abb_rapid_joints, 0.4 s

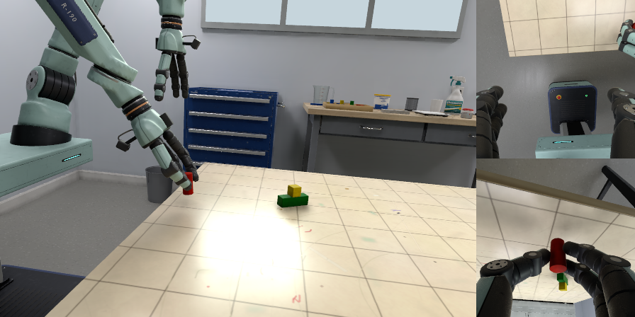R joints -18 32 -3 122 -113 21 7, 637 -97 817, 56 10 -82, -17 98 0, 15, tips 0 -18 176, 15 20 178, -15 19 178. L joints -24 17 -3 101 -43 84 94, 512 146 999, 0 0 -100, 0 -100 0, 152, tips 0 92 177, 15 -91 178, -15 -91 178. Torso joints 381. Camera 850 -787 1048, -13 96 -24, 99 15 6
T_ROB_R: MoveAbsJ [-17.9,32.1,-3.4,122.1,-112.6,21.1,7.2], vmax, fine, tool0;
T_ROB_R: g_MoveTo 15.1;
T_ROB_R: Set_thumb [0.0,-18.2,176.1];
T_ROB_R: Set_index [15.2,20.0,178.1];
T_ROB_R: Set_middle [-15.2,18.8,177.6];
T_ROB_L: MoveAbsJ [-23.7,16.7,-3.2,100.8,-43.1,83.9,93.9], vmax, fine, tool0;
T_ROB_L: g_MoveTo 152.3;
T_ROB_L: Set_thumb [0.0,92.1,176.5];
T_ROB_L: Set_index [15.2,-90.6,178.0];
T_ROB_L: Set_middle [-15.2,-90.6,178.0];
Set_torso [381.4];

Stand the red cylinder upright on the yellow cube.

T_ROB_R: MoveAbsJ [-15.1,34.7,2.0,109.4,-82.8,25.1,-26.4], vmax, fine, tool0;
T_ROB_R: g_MoveTo 0.1;
T_ROB_R: Set_thumb [0.0,-8.9,172.7];
T_ROB_R: Set_index [15.2,11.9,175.4];
T_ROB_R: Set_middle [-15.2,12.4,175.2];
T_ROB_L: MoveAbsJ [-23.6,16.7,-3.2,100.9,-43.1,83.9,93.9], vmax, fine, tool0;
